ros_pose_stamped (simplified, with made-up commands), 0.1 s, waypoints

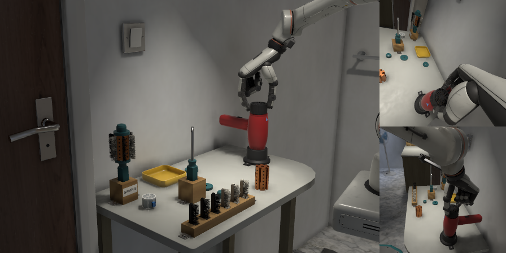R 547 -161 205, -12 -6 -99, 90 42 -14, 32, tips 22 30 177, 22 102 178, 9 64 89, -14 61 80, -31 60 72. Camera -81 1274 546, 52 -82 -26, -85 -53 0
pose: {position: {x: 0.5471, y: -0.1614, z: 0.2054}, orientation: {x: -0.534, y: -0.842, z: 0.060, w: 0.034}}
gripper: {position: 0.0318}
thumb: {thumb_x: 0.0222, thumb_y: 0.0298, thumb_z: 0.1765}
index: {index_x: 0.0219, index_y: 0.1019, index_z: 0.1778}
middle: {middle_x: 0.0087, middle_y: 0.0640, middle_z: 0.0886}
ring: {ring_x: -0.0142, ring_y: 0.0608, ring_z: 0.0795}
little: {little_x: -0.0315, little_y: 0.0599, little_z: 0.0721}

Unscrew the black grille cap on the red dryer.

pose: {position: {x: 0.5468, y: -0.1615, z: 0.2056}, orientation: {x: -0.468, y: -0.881, z: 0.063, w: 0.036}}
gripper: {position: 0.0334}
thumb: {thumb_x: 0.0219, thumb_y: 0.0289, thumb_z: 0.1765}
index: {index_x: 0.0236, index_y: 0.1036, index_z: 0.1780}
middle: {middle_x: 0.0087, middle_y: 0.0636, middle_z: 0.0888}
ring: {ring_x: -0.0146, ring_y: 0.0605, ring_z: 0.0798}
little: {little_x: -0.0309, little_y: 0.0598, little_z: 0.0719}
